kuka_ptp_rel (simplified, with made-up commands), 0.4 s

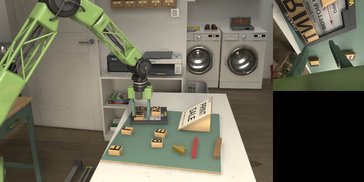R joints -11 34 103 0 42 -44, 821 147 64, 1 1 -100, 81 -58 1, 62. Torso joints 551. Base. Camera 284 -1084 651, 37 87 -33, 92 -40 -3

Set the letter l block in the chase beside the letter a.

PTP_REL {A1 2.18, A2 -4.10, A3 11.03, A4 0.07, A5 -6.91, A6 2.89}
